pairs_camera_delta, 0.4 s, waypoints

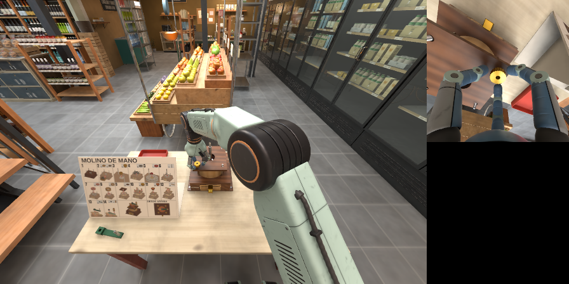R -79 104 696, -1 75 66, -100 0 -1, 39, tips 0 -28 146, 23 13 146, -24 14 146. Base. Head 0 41. Camera 717, 0 -75 -66

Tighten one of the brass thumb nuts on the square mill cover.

position x=+0 y=+0 z=+0 rotation rx=+0.2 ry=-38.6 rz=-34.5 grip=+1 thumb thumb_x=+0 thumb_y=+0 thumb_z=+0 index index_x=+0 index_y=+0 index_z=+0 middle middle_x=-1 middle_y=+0 middle_z=+0 | base forward=+0 left=+0 turn_left=+0.0
